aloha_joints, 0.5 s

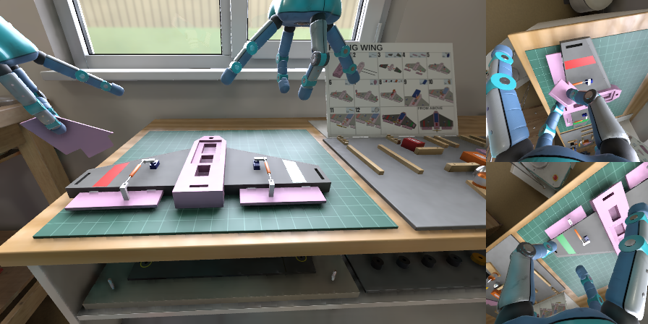R joints 107 72 -97 119 -72 74 -105, 401 -242 191, 0 2 -100, 98 -21 0, 45, tips 0 -29 123, 96 0 108, 0 29 123, -96 0 108. L joints 109 40 -107 86 -58 50 66, 524 69 147, 8 -28 -96, 97 22 2, 2, tips 0 8 123, 91 0 112, 0 -7 123, -93 0 111. Torso joints 411. Base. Head -26 28. Camera 159 -41 232, 79 -40 -46, -45 -90 0
[1.898, 0.699, -1.873, 1.493, -1.010, 0.874, 1.158, 0.01, 0.000, 0.008, 0.123, 0.091, 0.000, 0.112, 0.000, -0.007, 0.123, -0.093, 0.000, 0.111, 1.873, 1.252, -1.698, 2.069, -1.248, 1.288, -1.829, 0.36, 0.000, -0.029, 0.123, 0.096, 0.000, 0.108, 0.000, 0.029, 0.123, -0.096, 0.000, 0.108, 0.411, 0.000, 0.000, 0.000, -0.462, 0.481]

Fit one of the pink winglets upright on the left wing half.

[1.951, 0.497, -2.040, 1.216, -0.883, 1.054, 1.782, 0.00, 0.000, 0.006, 0.122, 0.091, 0.000, 0.112, 0.000, -0.004, 0.122, -0.093, 0.000, 0.112, 1.880, 1.250, -1.704, 2.064, -1.250, 1.320, -1.824, 0.36, 0.000, -0.029, 0.123, 0.096, 0.000, 0.108, 0.000, 0.030, 0.123, -0.096, 0.000, 0.109, 0.411, 0.000, 0.000, 0.001, -0.462, 0.481]
